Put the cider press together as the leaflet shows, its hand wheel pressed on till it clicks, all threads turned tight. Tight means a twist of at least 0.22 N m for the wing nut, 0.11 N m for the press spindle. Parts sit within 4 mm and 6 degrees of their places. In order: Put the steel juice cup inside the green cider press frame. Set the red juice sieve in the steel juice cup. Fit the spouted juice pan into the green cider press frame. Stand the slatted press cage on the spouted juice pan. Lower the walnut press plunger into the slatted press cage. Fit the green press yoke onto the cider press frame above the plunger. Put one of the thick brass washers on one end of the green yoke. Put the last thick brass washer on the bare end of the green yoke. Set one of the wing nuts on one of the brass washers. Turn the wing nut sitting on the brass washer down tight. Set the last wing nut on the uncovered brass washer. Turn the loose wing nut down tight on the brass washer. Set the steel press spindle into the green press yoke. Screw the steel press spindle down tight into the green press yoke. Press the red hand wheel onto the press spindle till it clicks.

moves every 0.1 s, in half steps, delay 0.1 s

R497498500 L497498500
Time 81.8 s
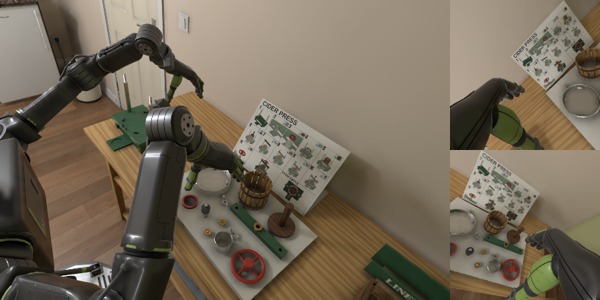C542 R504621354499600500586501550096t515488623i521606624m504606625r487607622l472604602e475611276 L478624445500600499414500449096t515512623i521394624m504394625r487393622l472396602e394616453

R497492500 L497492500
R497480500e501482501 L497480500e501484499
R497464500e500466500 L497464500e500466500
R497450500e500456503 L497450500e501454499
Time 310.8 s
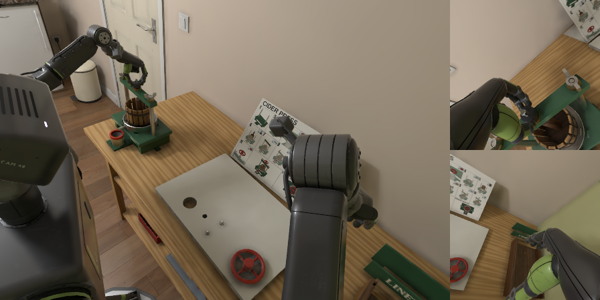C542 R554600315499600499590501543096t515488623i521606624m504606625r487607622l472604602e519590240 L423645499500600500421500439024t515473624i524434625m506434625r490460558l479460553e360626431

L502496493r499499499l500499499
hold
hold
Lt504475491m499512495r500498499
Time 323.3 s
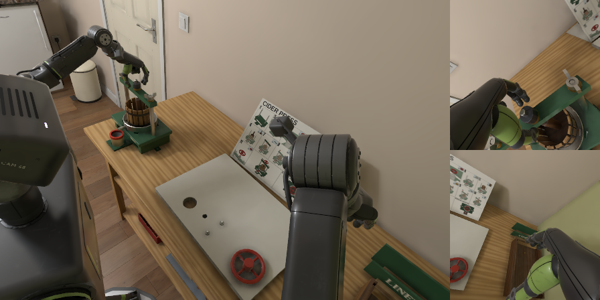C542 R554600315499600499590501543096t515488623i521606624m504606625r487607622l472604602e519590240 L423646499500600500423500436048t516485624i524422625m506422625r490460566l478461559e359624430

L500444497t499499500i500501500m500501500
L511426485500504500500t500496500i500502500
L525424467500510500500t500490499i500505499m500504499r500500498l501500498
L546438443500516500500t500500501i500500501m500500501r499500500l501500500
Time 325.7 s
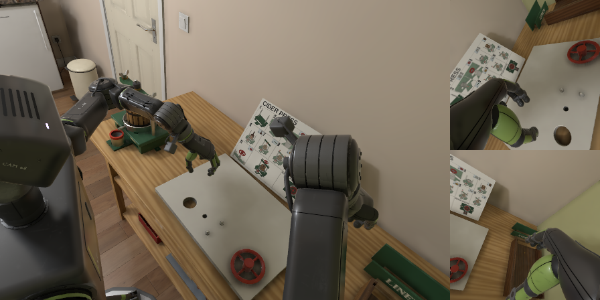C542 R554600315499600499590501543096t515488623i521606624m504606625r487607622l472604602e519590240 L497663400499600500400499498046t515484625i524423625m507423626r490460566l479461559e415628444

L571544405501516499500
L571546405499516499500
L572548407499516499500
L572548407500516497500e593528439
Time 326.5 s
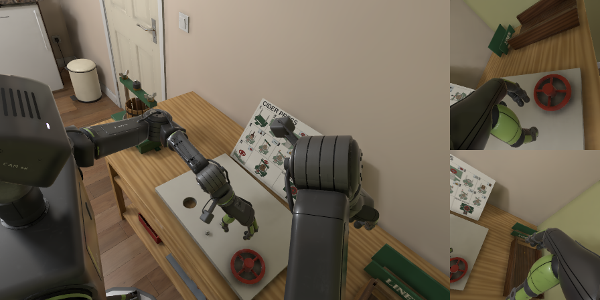C542 R554600315499600500590501543096t515488623i521606624m504606625r487607622l472604602e519590240 L531686355499600500403499523046t515484625i524423625m507423626r490460566l479461559e459640422

L546534440500508497500
L526520466
L509506489
L500498503
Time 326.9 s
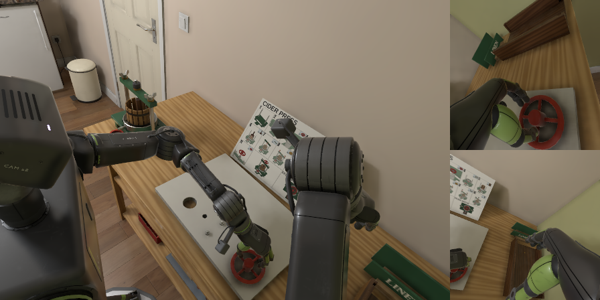C542 R554600314499600500590501543096t515488623i521606624m504606625r487607622l472604602e519590240 L541695341500600500404500529046t515484625i524423625m507423626r490460566l479461559e469645409

hold
L497498503500500500500
hold
L499500501
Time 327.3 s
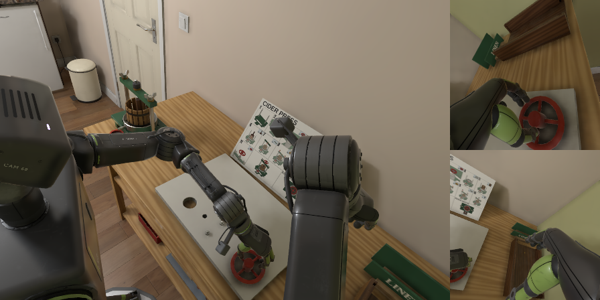C542 R554600315499600500590501543096t515488623i521606624m504606625r487607622l472604602e519590240 L541695341500600500404500528046t515484625i524423625m507423626r490460566l479461559e469645409

L494506502
L490516504
L490522504
L494524502
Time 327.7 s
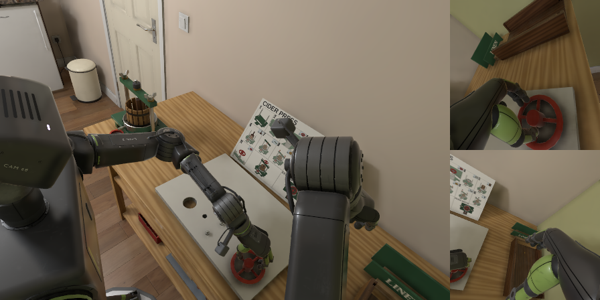C542 R554600315499600500590501543096t515488623i521606624m504606625r487607622l472604602e519590240 L541697342500600500404500529046t515484625i524423625m507423626r490460566l479461559e469646409

L499520501
L499514501
L497506500
hold
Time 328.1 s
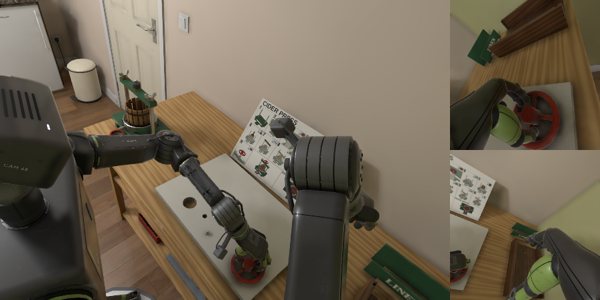C542 R554600315499600500590501543096t515488623i521606624m504606625r487607622l472604602e519590240 L540701342500600500404500529046t515484625i524423625m507423626r490460566l479461559e468649409

hold
Lt500494500i500504501m500506500
hold
Lt500494500i500505500m500506500
Lt500495500i500507500m500506500
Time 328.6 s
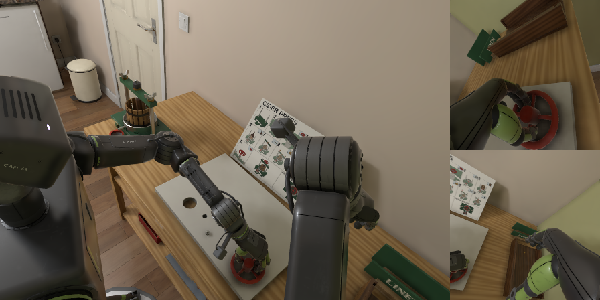C542 R554600315499600500590501543096t515488623i521606624m504606625r487607622l472604602e519590240 L540702342500600500404500528039t515480625i524426626m507427626r490460566l479461559e468649409

Lt500495500i500507500m500506500
Lt500495500i500506500m500506500
Lt500495499i500507499m500501499
Lt500494498i500505498m500504498
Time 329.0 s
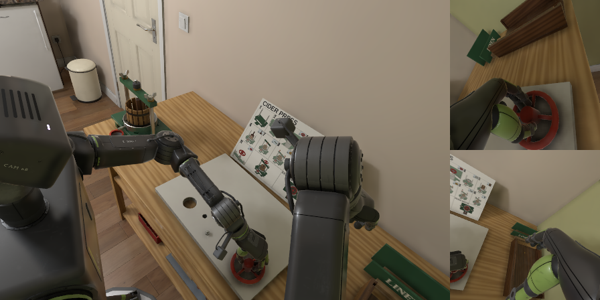C542 R554600315499600500590501543096t515488623i521606624m504606625r487607622l472604602e519590240 L540702342500600500404500528027t515475625i524433626m507433626r490460566l479461559e468649409

Lt501483495i499508497m499509496r500500498l500500498
Lt503474492i498512496m499513495r500500497
Lt502479494i498510497m499510496r500500497l501500497
Lr500500497
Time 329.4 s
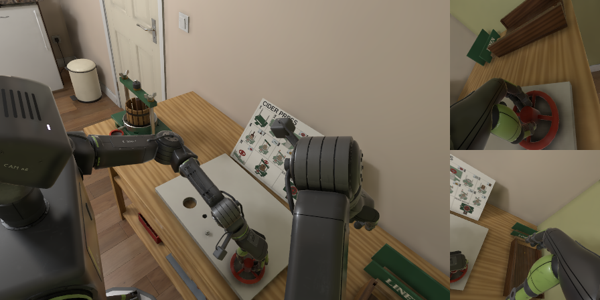C542 R554600315499600500590501543096t515488623i521606624m504606625r487607622l472604602e519590240 L540702342500600500404500528024t515473624i524435625m506434625r490460564l479461558e468649409

Lr500500497l501499498
Lr500500497l500500498
Lt502479493i498511497m500510496r500500497l500500498
Lt502478493l500500498
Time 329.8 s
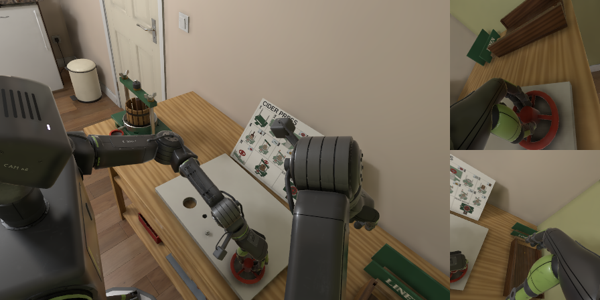C542 R554600315499600500590501543096t515488623i521606624m504606625r487607622l472604602e519590240 L540702342500600500404500528024t515473624i524435625m505434625r490460561l479460555e468649409

Lm500511496r500499497l500499498
L497496503t502477493i499512497l500499498
L496496504i499513496
Lt502476492m500512496r500499499l500499499
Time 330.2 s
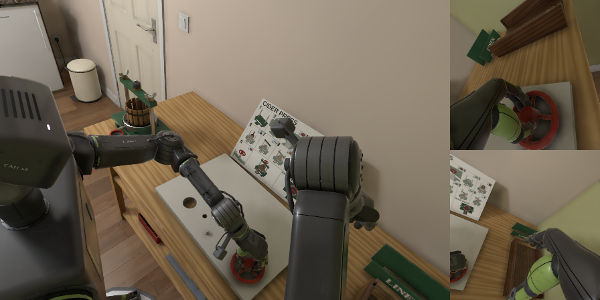C542 R554600315499600500590501543096t515488623i521606624m504606625r487607622l472604602e519590240 L540702342500600500404500528024t515473624i523435625m505434625r490459558l479460553e468649409

Ll500499499
Lt503475491m500512495r499499499
Lt503474491i497513496r499499499
L497484503i497514496m500513495r499498499
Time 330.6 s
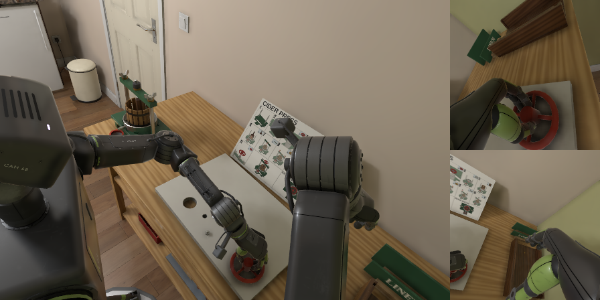C542 R554600315499600500590501543096t515488623i521606624m504606625r487607622l472604602e519590240 L540702342500600500404500528023t515473624i524435625m506434625r490458556l478458551e467649409

L496466504t503473491
L483454520500496500500t503473490i498515495r500499500e493472522
L465452542500492500500e476472542
L448450568500488500500e455472564
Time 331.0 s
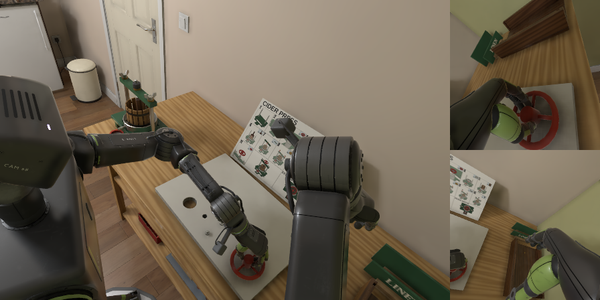C542 R554600315499600500590501543096t515488623i521606624m504606625r487607622l472604602e519590240 L540697343500600500404500528023t515473624i524435626m506434625r489457556l478458551e467646411

L434444582500486500500
L428442591499484501500
L427442592500484500500
L427444592501484501500
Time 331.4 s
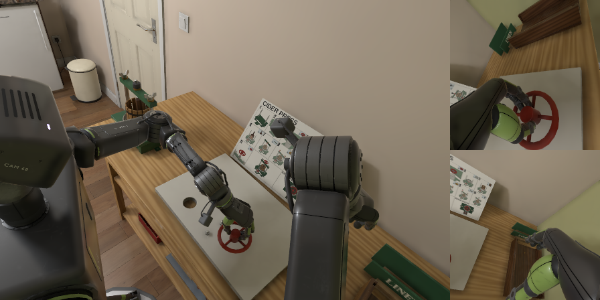C542 R554600315499600500590501543096t515488623i521606624m504606625r487607622l472604602e519590240 L527685360500600500402500517023t515473624i524435626m506434626r490457556l478458551e455640426

L428444591501482501500e413466556
L428442593499482501500e403462551
L428442593499484501500e395466545
L425444593501484501500e394468535
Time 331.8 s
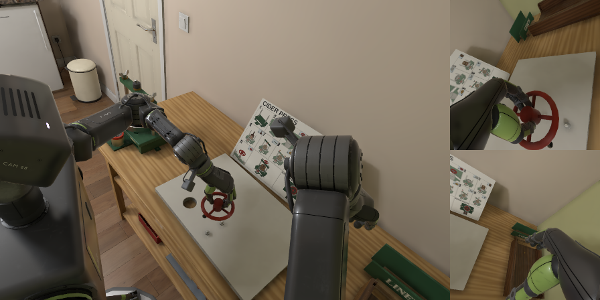C542 R554600315499600500590501543096t515488623i521606624m504606625r487607622l472604602e519590240 L512674380501600500400501505023t515473624i524435626m506434626r490457556l478458551e435633439

L427444592501482501500e391466527
L428446591500482503500
L429442592500484500500
L429446592500484500500
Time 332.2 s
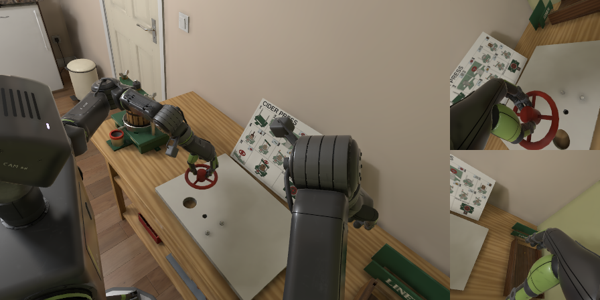C542 R554600315499600499590501543096t515488623i521606624m504606625r487607622l472604602e519590240 L498664398500600500400500493023t515473624i524435626m506434626r490457556l478458551e411627445

L428446593500482500500
L428446593500482503500
L428448591500482503500
L429450592500482500500
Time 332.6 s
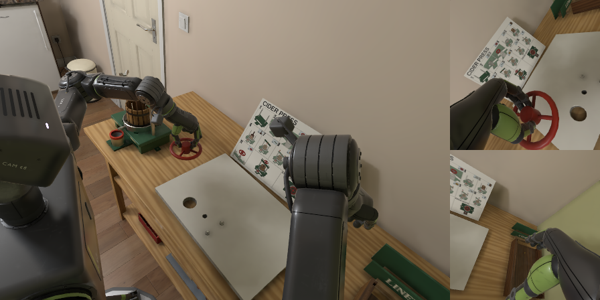C542 R554600315499600500590501543096t515488623i521606624m504606625r487607622l472604602e519590240 L481651421500600500402500479023t515473624i524435626m506434626r490457556l478458551e388624443

L429452592500480500500
L429452592501478501500
L431452594501478501500
L429454595500478500500
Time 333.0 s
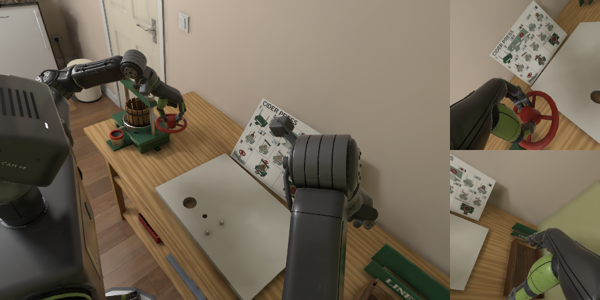C542 R554600315499600500590501543096t515488623i521606624m504606625r487607622l472604602e519590240 L466641441500600500406500465023t515473624i524435626m506434626r490457556l478458551e373623438

L428456593500478500500
L427458592503478500500
L426466595503482500500e485504495
L423474597500484500500e490508495
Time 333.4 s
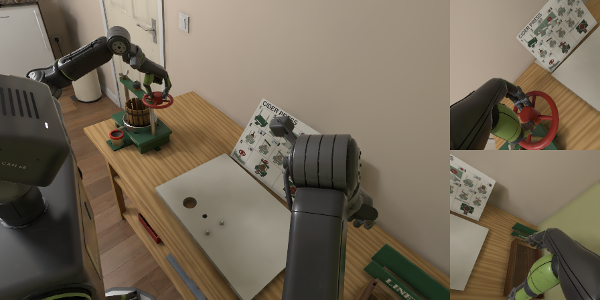C542 R554600315499600499590501543096t515488623i521606624m504606625r487607622l472604602e519590240 L451632462500600500413500450023t515473624i524435626m506434626r490457556l478458551e366623435

L423482597500488500500
L423488597501490501500
L424494595503492500500
L434496582503494500500
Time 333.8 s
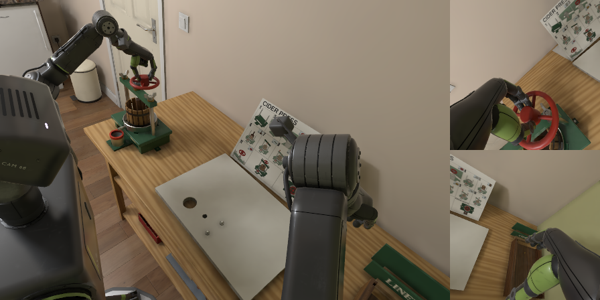C542 R554600315499600499590501543096t515488623i521606624m504606625r487607622l472604602e519590240 L434629484500600499419500442023t515473624i524435626m506434626r490457556l478458551e365624434

L449498564
L471500537501498501500
L488504513
L499506501
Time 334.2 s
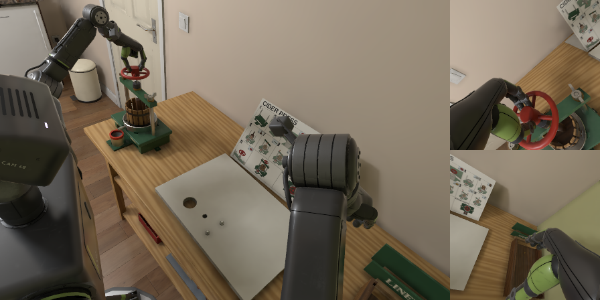C542 R554600315499600499590501543096t515488623i521606624m504606625r487607622l472604602e519590240 L423629499500600499421500439023t515473624i524435626m506434626r490457556l478458551e367623435

L500506497
L500502494
hold
hold
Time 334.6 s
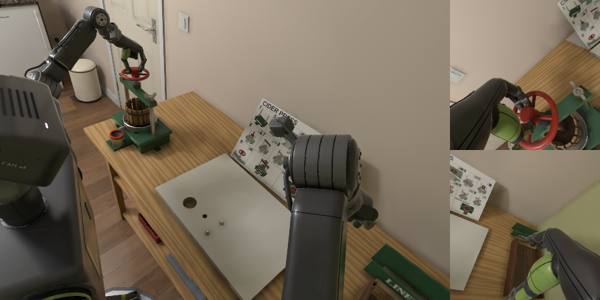C542 R554600315499600499590501543096t515488623i521606624m504606625r487607622l472604602e519590240 L423631499500600500421500439023t515473624i524435626m506434626r490457556l478458551e366623435

L500496497
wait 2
L500496494
hold
L500496494
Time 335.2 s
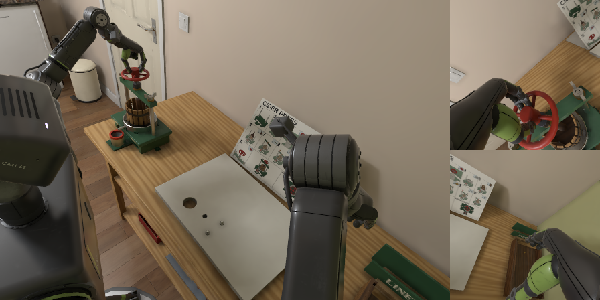C542 R554600315499600499590501543096t515488623i521606624m504606625r487607622l472604602e519590240 L423631499500600500421500439023t515473624i524435626m506434626r490457556l478458551e366623435

hold
hold
hold
L499502496
L498506494503500500500
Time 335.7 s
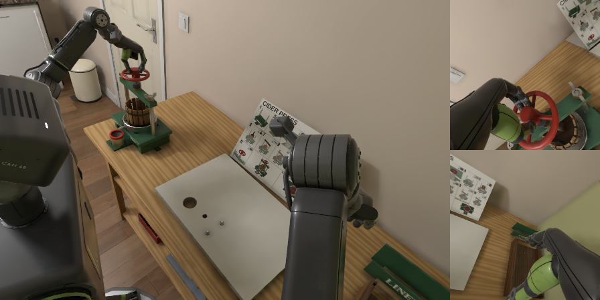C542 R554600315499600499590501543096t515488623i521606624m504606625r487607622l472604602e519590240 L423631499500600500421500439023t515473624i524435626m506434626r490457556l478458551e366623435

L498508494
L499506496
L499506496
L500508497
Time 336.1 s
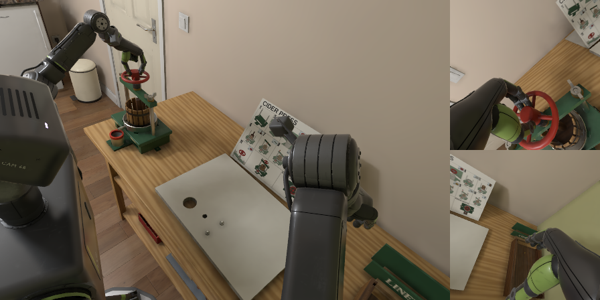C542 R554600315499600499590501543096t515488623i521606624m504606625r487607622l472604602e519590240 L423634499499600501421500439023t515473624i524435626m506434626r490457556l478458551e364623433

L499508499
L499508499
L499506496
L499506496
